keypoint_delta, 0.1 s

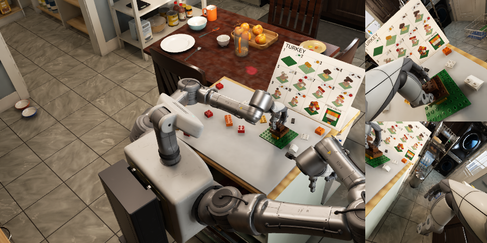R 374 1135 866, 0 100 0, 80 0 60, 74, tips 11 6 134, 25 96 135, 7 96 135, -11 43 71. L 301 1213 1264, 0 100 0, -75 0 -67, 30, tips 15 -26 134, 26 -72 135, 7 -73 135, -11 -47 60. Base. Camera 1291, -8 67 74, 99 11 0

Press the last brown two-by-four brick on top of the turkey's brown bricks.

R500500500497500497504500503t500500500i500500500m500499500r500500500 L500484500494501494509501507t499506500i500493500m500493500r500501503 B500500500
